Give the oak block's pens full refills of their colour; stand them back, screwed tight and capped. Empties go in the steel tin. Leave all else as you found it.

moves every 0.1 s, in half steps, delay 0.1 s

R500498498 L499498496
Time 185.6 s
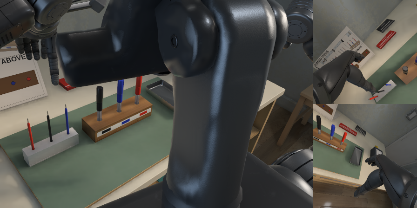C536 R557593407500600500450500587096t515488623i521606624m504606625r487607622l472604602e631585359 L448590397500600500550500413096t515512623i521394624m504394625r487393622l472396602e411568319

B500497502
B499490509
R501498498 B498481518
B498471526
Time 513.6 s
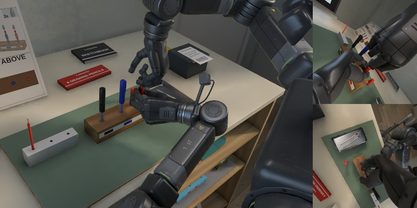C536 R499605423438576520572565476020t515530624i523565626m506566626r490540566l479539560e574560454 L503620421453521586588500548008t515465624i523442625m506441625r489457556l478458551e507638333

R501480498500524500500i500499500m501499500e494482491
R502490500500570500500i500498499m501497499e484480487
R502496500500606500500i501497499m500496498e477476483
R502500500500620500500m499496498
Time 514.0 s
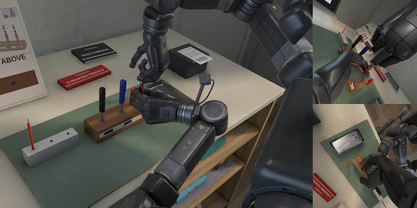C536 R499602424444576532566565462021t515530624i523565626m507567627r490540566l479539560e572557452 L503620422453521586588500548008t514465624i523442625m506441625r489457556l478458551e507638333

R502496501500622502500
R504500499500622500500e479480483
R504498499500622500500
R504498499500622502500
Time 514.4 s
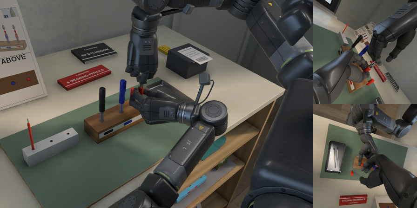C536 R502603426494577564507564424018t515530624i524563626m507564625r490540566l479539560e566551447 L503620422453521586588500548008t515465624i523442625m506441625r489457556l478458551e507638333

R505500497500622502500e489490490
R505500497500624502500
R505498495500622500500e502484493
R505498495500622500500
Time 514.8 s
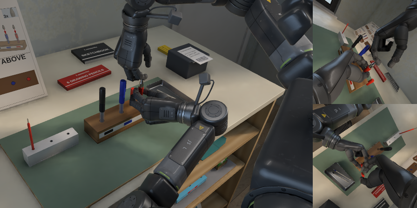C536 R504603425539577551453564440018t515530624i524563625m507564625r490540566l479539560e565550446 L503620422453521586588500548008t515465624i523442625m506441625r489457556l478458551e507638333

R503498495500622502500
R503498495500622502500e519488503
R500498494500620502500
R500498494500622500500e528482503
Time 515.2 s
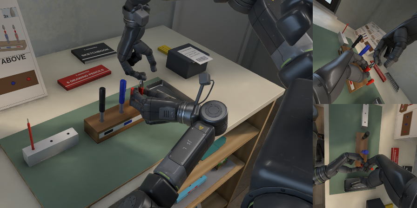C536 R506603423564577503423564497018t515530624i524563625m507564625r490540566l479539560e567548446 L503620422453521586588500548008t515465624i523442625m506441625r489457556l478458551e507638333

R500498494500622500500
R499498494500622500500
R499500494500622500500e535480501
R497498495500624500500
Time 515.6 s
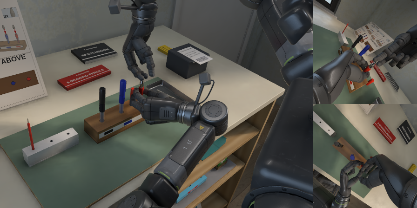C536 R505603420539577449453564561018t515530624i524563625m507564625r490540566l479539560e576543447 L503620422453521586588500548008t515465624i523442625m506441625r489457556l478458551e507638333

R497496495500624500500
R497498497500622500500e528470489
R497502497502620500500e523478492
R497508497502620500500
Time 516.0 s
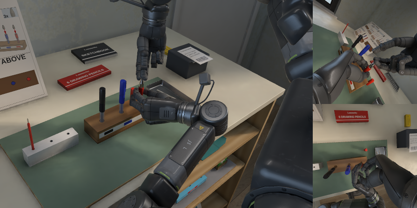C536 R502603419493576436508565576018t515530624i524563625m507564625r490540566l479539560e581539446 L503620422453521586588500548008t515465624i523442625m506441625r489457556l478458551e507638333

R498514499500594500500
R498516500500550500500
R500512500500490500500
R501506498500430500500m500502501 Lt500482494m499508497
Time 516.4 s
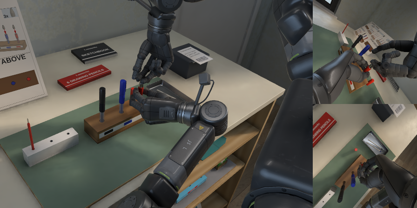C536 R500606419456577453551564557017t515530624i524563625m506562624r490540566l479539560e582536445 L503620421453521586588500548008t515465624i523442625m506441625r489457556l478458551e507638333

R503502497500392500500
R504502499500378498500i500502500m500504502e481534515
R504502499502374500500
R503500497500376500500m501505502
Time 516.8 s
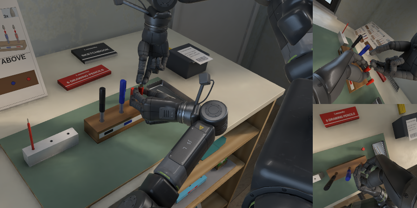C536 R502606419492577436509564576016t515530624i524563625m506561624r490540566l479539560e580543448 L503620422453521586588500548009t514465625i523442625m505441625r489457556l478458551e507638333

R504500499500376500500m501505502e468524502
R502500501500376500500m501505502
R502500501500376500500m501506502e464516495
R502500501500374500500
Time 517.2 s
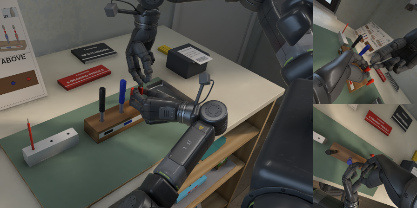C536 R505606420543577452448564557017t515530624i524563625m506561625r490540566l479539560e573547449 L503620422453521586588500548009t514465625i523442625m505441625r489457556l478458551e507638333

R502500501502376500500i499502501m501506502
R500500502502376500500m501507502e472516495
R499500502500376498500
R499502502500376498500e483510496
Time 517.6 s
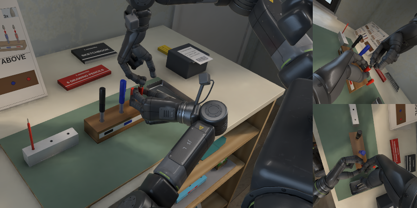C536 R506606422564577502423564499017t515530624i524563625m506562625r490540566l479539560e567550447 L503620422453521586588500548009t514465625i523442625m505441625r489457556l478458551e507638333

R499502502500374498500
R498502500502374500500
R498502500500376500500m501507501e502516508
R496502501500376498500
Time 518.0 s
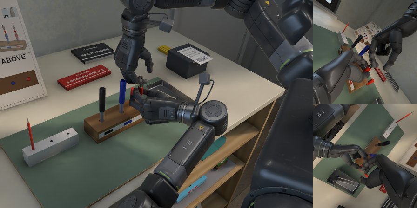C536 R504606425540577550451564441018t515530624i524563626m506563625r490540566l479539560e564553447 L503620421453521586588500548009t514465625i523442625m505441625r489457556l478458551e507638333

R496502499501376498500e509514510
R495502497502376500500i499501500m502506502e517510512
R497502497500376500500e526506514
R497502497500376498500
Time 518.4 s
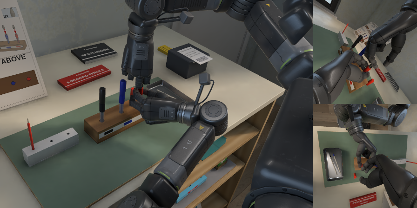C536 R501606425489576564512565425018t515530624i524564626m506564625r490540566l479539560e567554449 L503620421453521586588500548008t514465625i523442625m505441625r489457556l478458551e507638333

R497502497501378498500m501506503e527518518
R499504496501374498500
R499502496502400500500
R499504496500446500500m501505502
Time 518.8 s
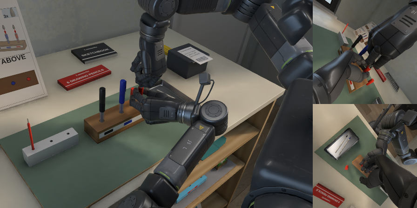C536 R499606424445576533565565461019t515530624i524564625m506564625r490540566l479539560e572557453 L503620422453521586588500548009t514465625i523442625m505441625r489457556l478458551e507638333

Ri498500500
hold
Lt501482494i498511496
R500502498
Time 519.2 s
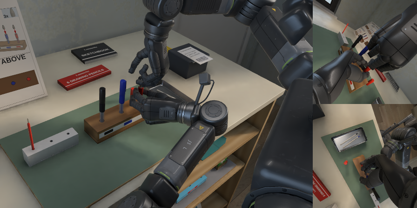C536 R499606423438576520572565477018t515530624i524564625m506564626r490540566l479539560e574559454 L503620421453521586588500548008t514465625i523442625m505441625r489457556l478458551e507638333

R500492498
R500482498
R500478498i499499500m502504501
R501478498502508500500i499498500m502501500
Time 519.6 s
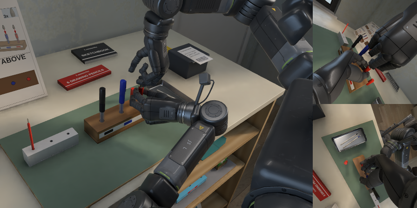C536 R499605423438576520573565477021t515530624i523565626m506567627r490540566l479539560e574559454 L503620422453521586588500548008t514465625i523442625m505441625r489457556l478458551e507638333

R502486500500548500500i500498500m501498499e491480490
R502494500500590500500i501499500m500497499e482474484
R502498500500616500500m499496499
R502498500500622500500m498497499e472478480
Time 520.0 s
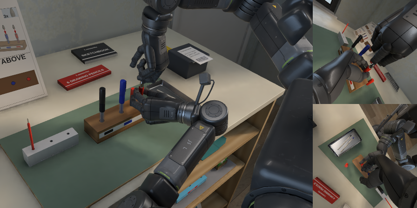C536 R499602424447576537562564455020t515530624i523563626m508567627r490540566l479539560e572555452 L503620422453521586588500548008t514465625i523443625m505441625r489457556l478458551e507638333

R504500499500622500500m499498499
R504498499500622502500e479482483
R504498499500620502500
R504498499500620502500e491484488
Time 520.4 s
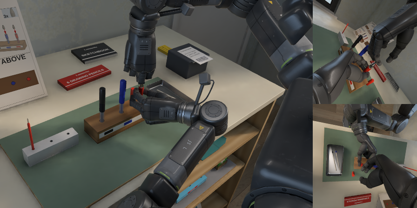C536 R502602425494577564507564424018t515530624i524563626m507564625r490540566l479539560e566551448 L503620422453521586588500548008t514465625i523443625m505441625r489457556l478458551e507638333

R505498497500622502500
R505498495500622502500e498486492
R505500495500622500500
R503500495500620500500e510486498
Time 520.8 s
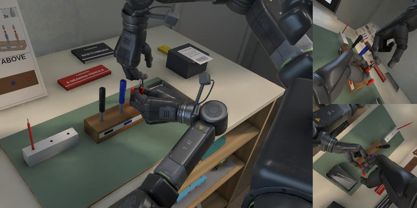C536 R505603424549577541441564451018t515530624i524563626m507564625r490540566l479539560e565548445 L503620422453521586588500548008t514465625i523443625m505441625r489457556l478458551e507638333

R503500495500620502500
R501498496500622502500
R500498494500622502500e526486504
R500498494500622500500
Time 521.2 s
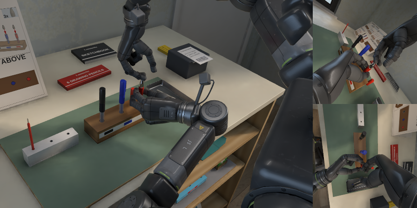C536 R506603422564577497423564504018t515530624i524563626m507564625r490540566l479539560e568546446 L503620422453521586588500548008t514465625i523443625m505441625r489457556l478458551e507638333

R500498494500620500500e533480502
R499500494500620500500
R497506495500622500500e533480500
R497512495500614500500
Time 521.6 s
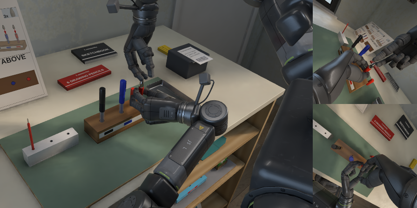C536 R505603420540577450452564560018t515530624i524563626m507564625r490540566l479539560e575542446 L503620422453521586588500548008t514465625i523443625m505441625r489457556l478458551e507638333

R499514496500572500500
R500514498500522500500
R500510498502458500500i500501500m500501501e486512503
R501504498502408500500i500502500e474518502
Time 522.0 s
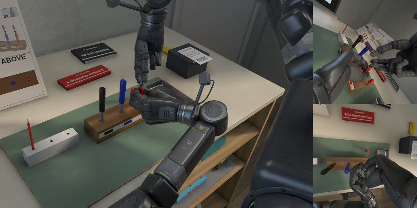C536 R503606419509577436489564576016t515530624i524562625m506562624r490540566l479539560e579541447 L503620421453521586588500548008t514465625i523442625m505441625r489457556l478458551e507638333

R502502500502382500500m500504502
R502502500500376498500i500503500e465524501
R502502501500374498500m500505502
R502500501500374498500m501506502e466516494
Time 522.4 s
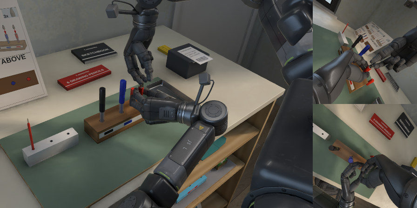C536 R505606420548577458442564551016t515530624i524562625m506560625r490540566l479539560e573544447 L503620422453521586588500548008t514465625i523442625m505441625r489457556l478458551e507638333

R500500502500376500500 Lm501507497
R500500500500376500500m501506502
R500502500500374500500i500502501m501506502e479518499
R498502500502376500500
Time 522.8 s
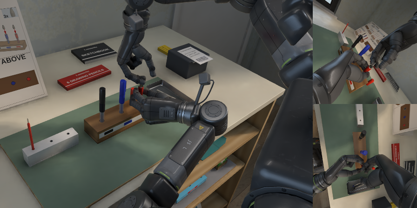C536 R505606423563577509424564489017t515530624i524563625m506562625r490540566l479539560e567548446 L503620422453521586588500548008t514465625i523442625m507441625r489457556l478458551e507638333

R498502500502376500500m501507502e488514501
R498502500501376498500i499502501
R498502500501374498500e502514508
R496502501500376498500i499502501
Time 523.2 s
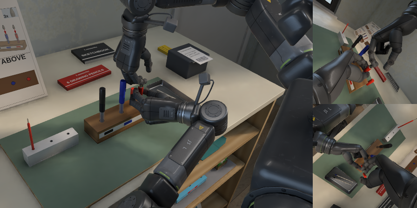C536 R504606425535577554458564436018t515530624i524563625m506563625r490540566l479539560e565550446 L503620422453521586588500548008t514465625i523442625m507441625r489457556l478458551e507638333

R496502499500378498500e512518514
R496504499502376500500
R497504497502374500500e525518518
R497504497501376498500
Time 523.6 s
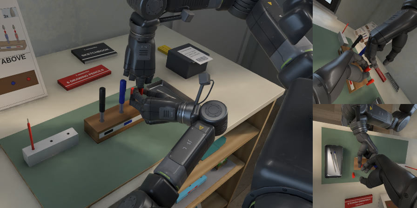C536 R501606425482576562521565427018t515530624i524563626m506563625r490540566l479539560e568553449 L503620422453521586588500548008t514465625i523442625m507441625r489457556l478458551e507638333

R497504497501378498500i499503500e527520518
R497504497500384498500
R497504497500424500500i498503500
hold
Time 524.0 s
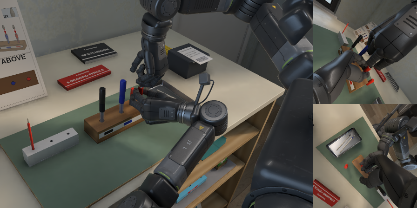C536 R499606423442576528569565467018t515530624i524563625m506564625r490540566l479539560e573557453 L503620422453521586588500548008t514465625i523442625m507441625r489457556l478458551e507638333

R497504497502492500500
hold
hold
R500494498
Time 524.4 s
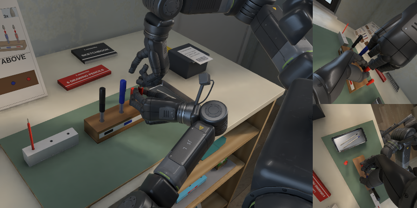C536 R499606423439576520573565477018t515530624i524564625m506564625r490540566l479539560e574558453 L503620421453521586588500548008t514465625i523442625m507441625r489457556l478458551e507638333

R500482498
R500476498i499501500m502504501
R499478496500506498500i499498500m502501500
R500484498494546493500i499497500m502500500e487482489
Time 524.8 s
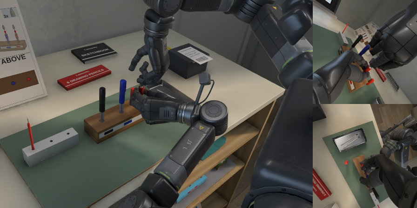C536 R499603423439576520573565477022t515530624i524567626m506567626r490540566l479539560e574557453 L503620422453521586588500548008t514465625i523442625m507441625r489457556l478458551e507638333

R500492500490590486500i499496499m501499500e471482483
R502496500485614483500i499496499m501498500e471484483
R502500500482618484500i499496499
R504500501479618489500i499497499m501499500e496502499 Lt502482493
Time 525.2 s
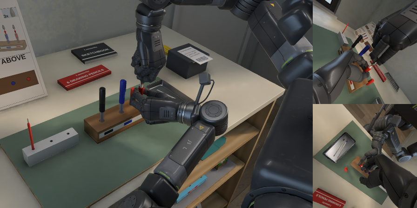C536 R500602424462583541556556439020t515530624i524565626m507566626r490540566l479539560e569554450 L503620421453521586588500548008t514465625i523442625m507441625r489457556l478458551e507638333

R506502499476618494500i499497499m501499500
R505500497475618500500e530502513
R505500497474618504500m501500500
R503498495476616510500i499501501e561500520
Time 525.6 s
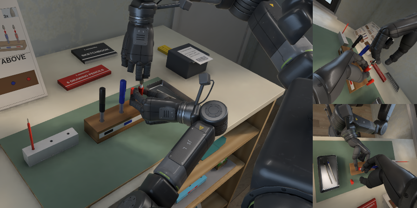C536 R502603425504591541491541409017t515530624i524561625m507563625r490540566l479539560e571555451 L503620421453521586588500548008t515465624i523442625m507441625r489457556l478458551e507638333

R503498495479618516500
R500498494482618519500i499503501e576496516
R500496494485614522500m501503500e572484507
R498496492491606523500i499506501e561470497
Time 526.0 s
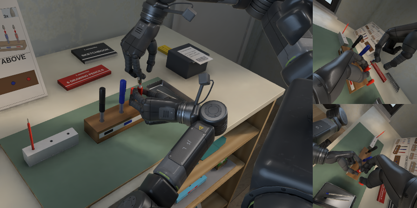C536 R504604424519597516423525442014t515530624i523558624m506561625r490540566l479539560e585554455 L502620421453521586588500548008t515464624i523441626m507440625r489457556l478458551e507638333

R496494493496598524500i499508502e543468491 Lt501484495i498513495m499509497
R495496495500594523500i499509502m501504501e523466486
R495496495503592522500i499510502m501505502
R495494497507592519500i499511502e482444469
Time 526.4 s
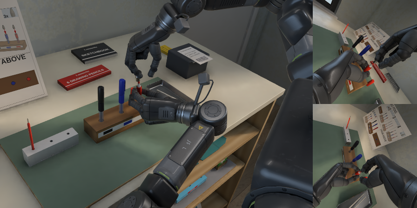C536 R503604422508600499402508515015t515530624i523558624m506562624r490540566l479539560e594546453 L502620421453521586587500548009t516464624i524440626m507440625r489457556l478458551e507638333

R495494497508600515500i500512502
R496494499506610507500i500512503e422430443
R496496501504618501500i500512503
R497496503504620499500i500512503e398450429
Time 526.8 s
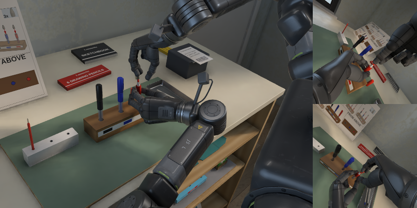C536 R503604421500600498428501570017t515530624i523560624m506564625r490540566l479539560e586536446 L502620422453521586588500548009t516465625i524440626m507441625r489457556l478458551e507638333

R499498502504620499500i500512502 Lt499482493m499507497
R499498502504622499500e405484435
R500506502504620499500i501512502 Lt499480493i498511496
R503518503501616498500e421516458 Li498509496m499505498
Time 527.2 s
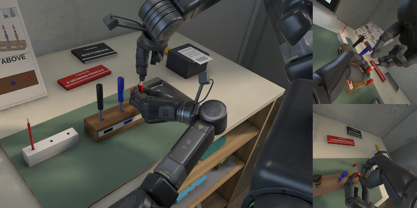C536 R502603421499600499504501600017t515530624i523562625m506564625r490540566l479539560e567529432 L503620422453521586588500548009t515467625i524443625m506442625r489457556l478458551e507638334

R503530503501582498500i501513503m502503502
R503542505501540496500i501514503
R506538507i501516503
R506528507m502507503
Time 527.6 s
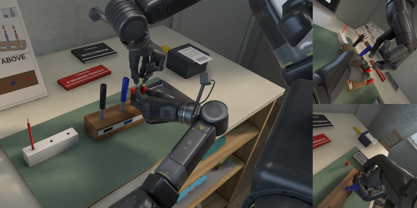C536 R501607421499600500558501581015t515530624i524560625m506560624r490540566l479539560e555532426 L503620422454521586588500547009t514468625i523444624m506443625r489457556l478458551e507638334

Ri501518504m502509504
Ri501519504m502510505
Ri500521504m503512505 Lt503479493m500504499
Rm503513505
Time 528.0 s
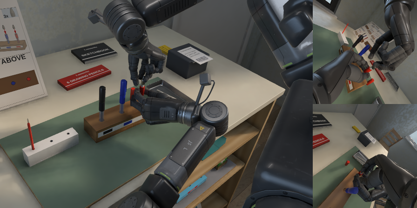C536 R501608421499600501559500581013t515530624i524559624m506558623r490540566l479539560e554532426 L503620421453521586588500548009t513468625i523444624m506443625r489457556l478458551e507638333

Ri500522504m503514506
Ri500523503m503514506
Rm504515506
Ri499523503m504515506
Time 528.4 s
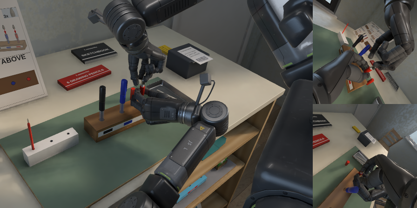C536 R501607420499600501559500581015t515530624i524560625m506560624r490540566l479539560e554532426 L503620421454521586588500547009t514468625i523444624m506443625r489457556l478458551e507638334

Ri499523503m504515506
Ri499523503m504515506
Rm504515505
Ri498523502m505515505
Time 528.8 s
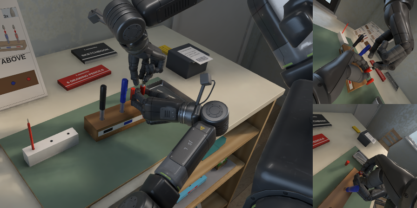C536 R501607420499600501559500581016t515530624i524562625m506562625r490540566l479539560e554532426 L503620421454521586588500547009t514468625i523444624m506443625r489457556l478458551e507638334

Rm505516505
R506524509t501502500i499505501m501504502 Lt502478493i499507498m500504498
R504518507t501507499i499498500m501498500r500500499l500500499
R501512504t501511497i499495499m500496499r500500497l501500497 Lt502478492
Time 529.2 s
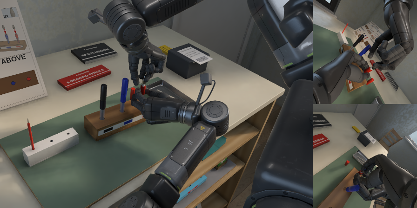C536 R501607420499600501559500581017t515531624i524563625m506562625r490540566l479539560e554532426 L504620422454521586588500547009t514468625i523444624m506443625r489457556l478458551e507638334

R500504498t501511497i499497500m501498500 Lt502478492
R496498493t499497501i500504502m501504503r500500501l500500501
R493496489i500506502m501505503l500500502
R493496487m501505502 Lt502481493i498509496m500507497
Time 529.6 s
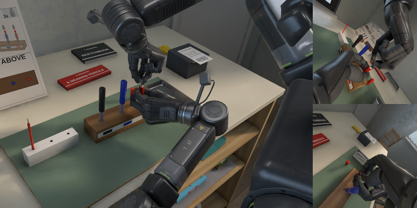C536 R501608420500600501559500581002t516541622i524557624m506558624r490540564l479539557e554532425 L503620422453521586588500548009t514466625i524443625m506441625r489457556l478458551e507638334

R493496489i500504501m501504501
R496498493500498500500
R499498494
Ri499500500m501500500
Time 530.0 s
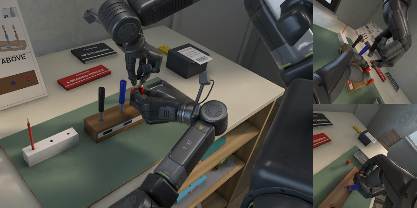C536 R499607419500600500559500581015t515533624i524563626m506563626r490540566l479539559e553532424 L503620422453521586588500548009t514465625i523442625m506441625r489457556l478458551e507638334

Ri499499499m501499500
Ri499498499m501498500
hold
Ri499499500m501497499
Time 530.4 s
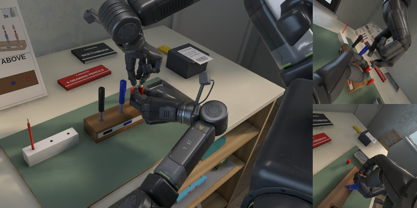C536 R499607419500600500558500581014t515533624i524562625m507563626r490540566l479539559e553532424 L503620422453521586588500548009t514465625i523442625m506441625r489457556l478458551e507638333

Ri499499500
Rm500497499
hold
Ri499499500m500497499
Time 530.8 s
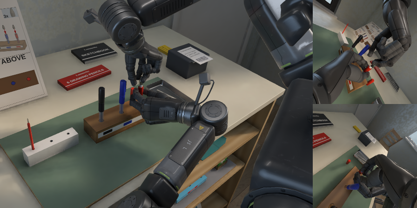C536 R499607419500600500558500581013t515533624i524561625m507562626r490540566l479539559e552532424 L503620421453521586588500548009t514465624i523442625m506441625r489457556l478458551e507638333

Ri499499500
hold
hold
Ri499500500
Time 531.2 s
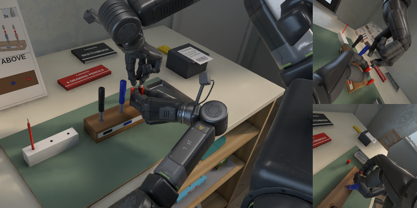C536 R499607419500600500558500581012t515533624i524560625m506560625r490540566l479539559e552532424 L503620421453521586588500548009t514465624i523442625m506441625r489457556l478458551e507638333

hold
Rm501499499
hold
hold
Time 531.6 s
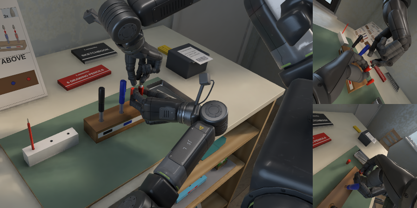C536 R499607419500600500558500581012t515533624i523560625m506560625r490540566l479539559e552532424 L503620421453521586588500548009t514465624i523442625m506441625r489457556l478458551e507638333

Ri499499500m499500500
Rm499501501
hold
hold
